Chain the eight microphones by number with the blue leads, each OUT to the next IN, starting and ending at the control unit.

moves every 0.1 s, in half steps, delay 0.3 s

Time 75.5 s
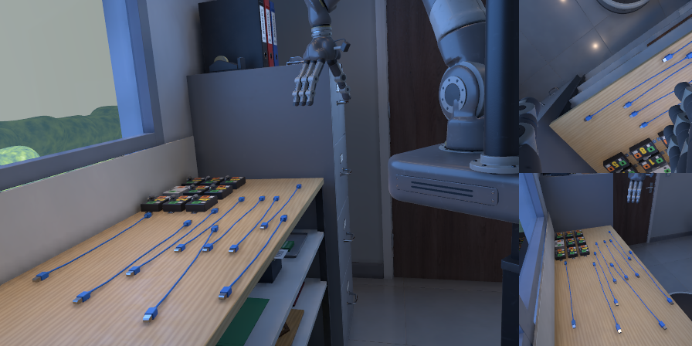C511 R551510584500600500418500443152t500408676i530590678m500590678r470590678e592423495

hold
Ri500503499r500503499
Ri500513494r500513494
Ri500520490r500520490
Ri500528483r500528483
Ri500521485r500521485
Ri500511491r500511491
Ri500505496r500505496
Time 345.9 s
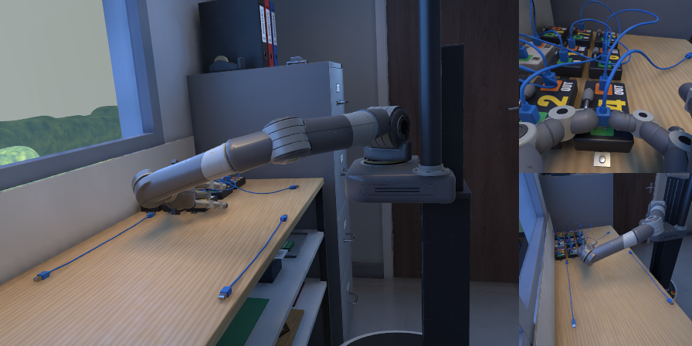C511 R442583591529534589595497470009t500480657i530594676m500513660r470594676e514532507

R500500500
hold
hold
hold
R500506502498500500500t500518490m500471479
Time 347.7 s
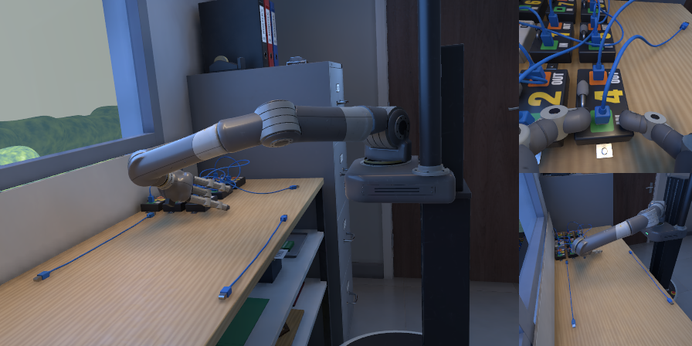C511 R442584591538562569589497454029t500473658i530620661m500525660r470619662e509519518

R502496502458542529500i500503497
R502496502462548532500r500501499
R500498504466556532500i500504496
R502498504472562532500
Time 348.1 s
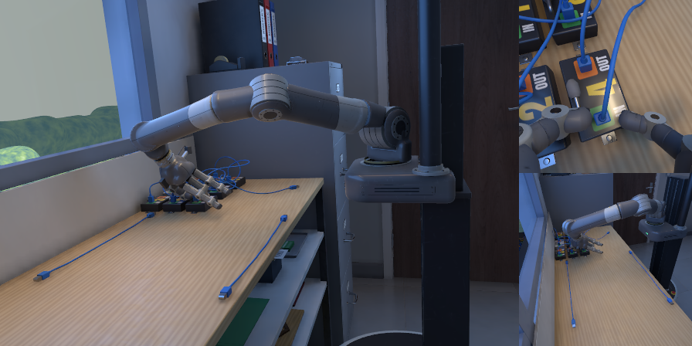C511 R443584591537587533573495432028t500473658i530622660m500525660r470624658e506503532

R502500504476566535500
R504502504480568535500
R504502502486568535500
R506506502490570535500t500499501
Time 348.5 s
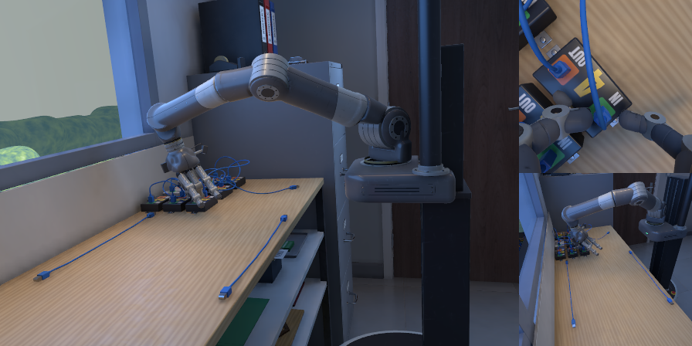C511 R442584590519598500537493407028t500474657i530622660m500525660r470625657e509490539

R506508502494564536500
R504506502498554532500
R504500500501540522500t500499501
R508504502501526512500
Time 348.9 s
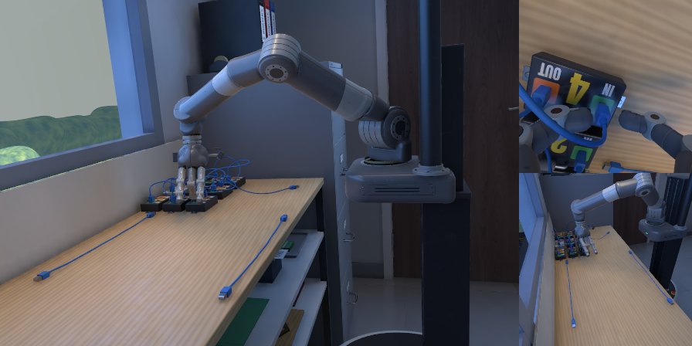C511 R441584591488599491490490401028t500474658i530622660m500525660r470625657e518480535

R508504504500514506500t500498501
hold
hold
Rt500497501
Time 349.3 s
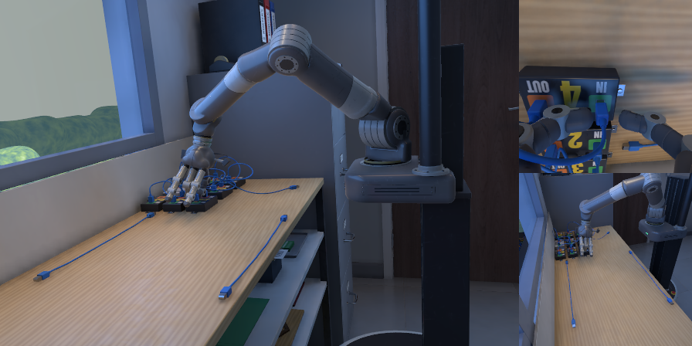C511 R440583591475597496471488405027t500474658i530622660m500525660r470625657e522478530

hold
hold
Rt500497501
hold
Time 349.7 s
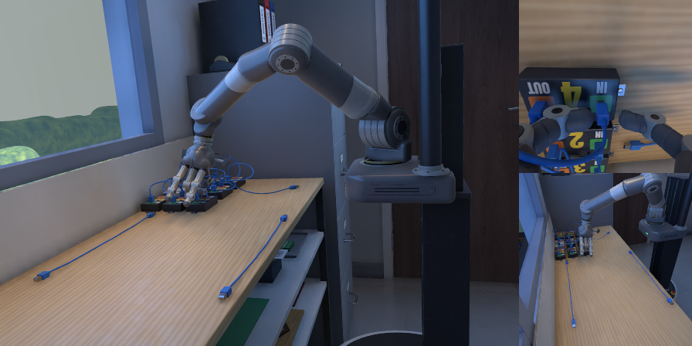C511 R441583591475597496471488405027t500474658i530622660m500525660r470625657e522478530

R508504504t500496501
R510504505
hold
hold
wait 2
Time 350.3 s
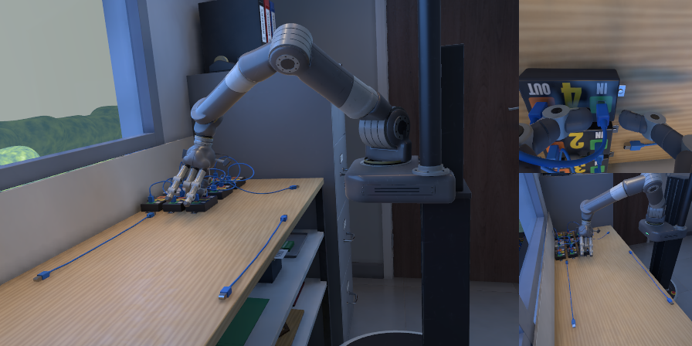C511 R441583590475597496471488405028t500474658i530622660m500525660r470625657e523477529

Rt500504500i500503497m500495500
Rt500505500
Rt500505500m500495500
Rt500503500m500495500
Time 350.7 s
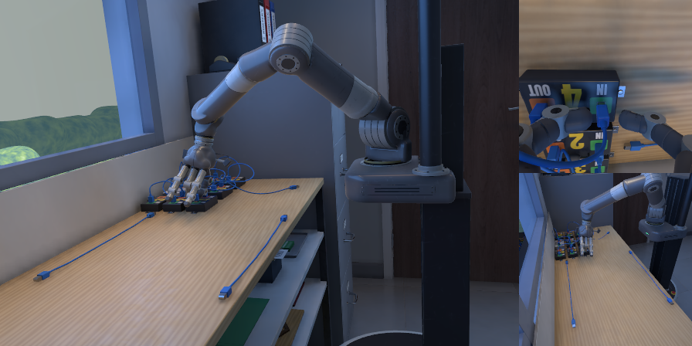C511 R441583590475597496471488405028t500473658i530622660m500525660r470625657e523477529

Rt500503500m500495500
Rt500503500m500495500
Rt500504500m500495500
Rt500504500m500501500
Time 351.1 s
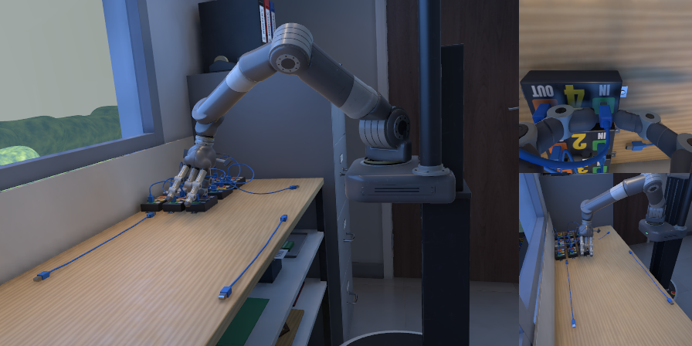C511 R442583591475597496470488405017t500478658i530621660m500518660r470625657e523477530

Rt500504500
Rt500506496i500502498m500488494r500498502
Rt500514490i500499501m500474484r500493506
Rt500522484i500496504m500464472r500493506
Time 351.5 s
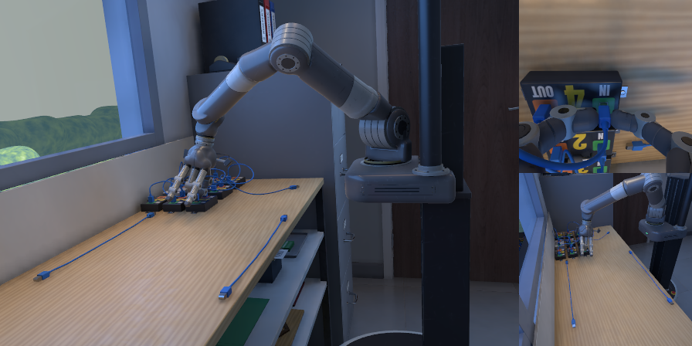C511 R442583591475597496470488405011t500482659i530621660m500516660r470625657e523477530

R500500500t500523484i500493505m500465472r500492506
R500496500i500492506m500465473r500492506
R500490500i500492506r500492506
R500476502t500524483i500492505m500464472r500492505
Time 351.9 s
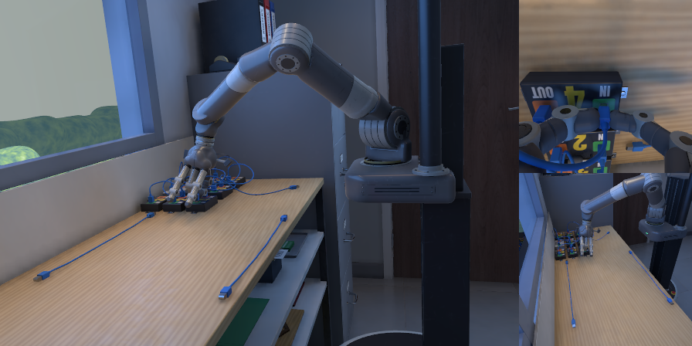C511 R442583591475597496470488405006t500483657i530617663m500513659r470619662e523477530

R499460508r500492505
R497446520r500492505
R492442536i500495503r500492505
R487448555i500493503r500492504
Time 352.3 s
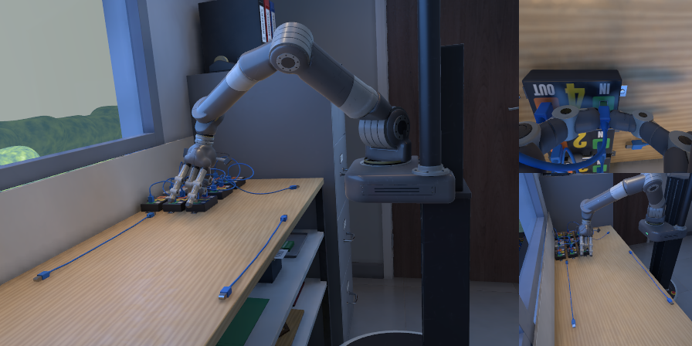C511 R442580591475597495471488405006t500483658i530607671m500513659r470609669e524475530

R483462575
R478478591498498500500i500496502
R476492599i500495502r500497501
R476498603500498500500
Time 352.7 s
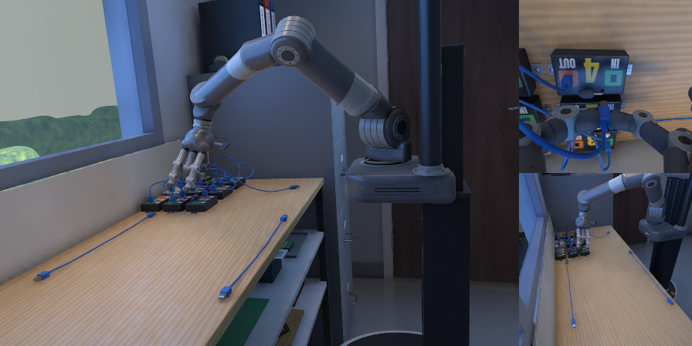C511 R440568601475597495470488405006t500483658i530600674m500513659r470599675e523473539

R478500603500498500500
R478500603e463536582
R475500605500498502500e467540586
R476500603
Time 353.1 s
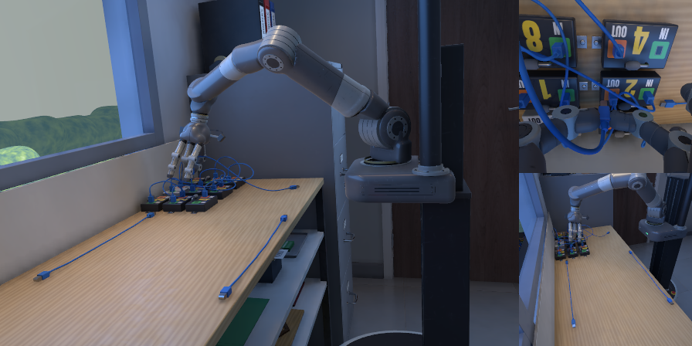C511 R435566623476597494472487405006t500483658i530595676m500513659r470595676e514478557

R476500603500498502500
R476500603
R476504601
R478512593498498502500
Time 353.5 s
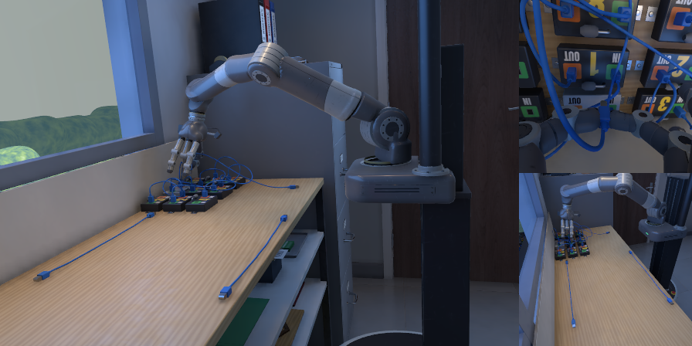C511 R430566646476597493473487404006t500483658i530594676m500513659r470595676e508487578

R481522579
R486532559
R490532537
R493524518
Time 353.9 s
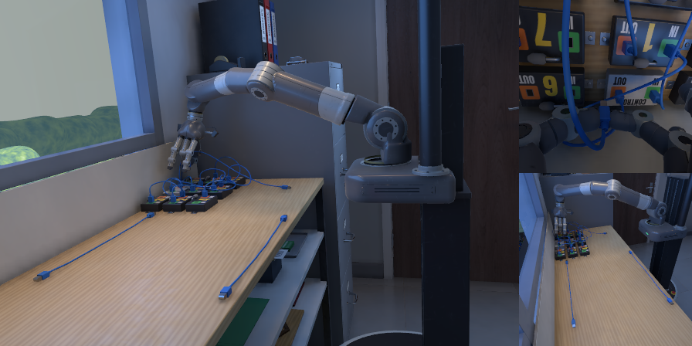C511 R425568668476597492475486404006t500483658i530594676m500513659r470595676e508501602

R498516508
hold
hold
hold
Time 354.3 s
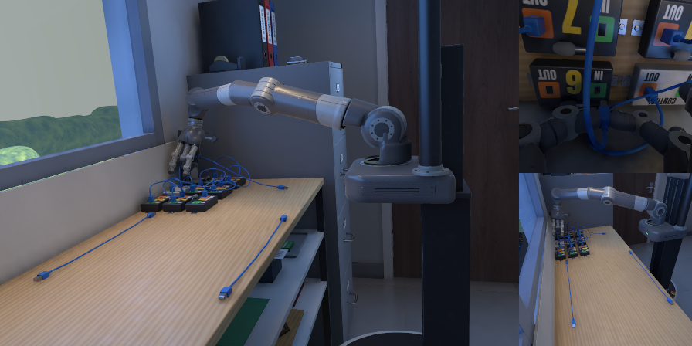C511 R423574675476597491475485404006t500483658i530594676m500513659r470595676e508507609

R500508500502500498500
R500518500504498498500
R500528500504498500500
R500530502504500500500
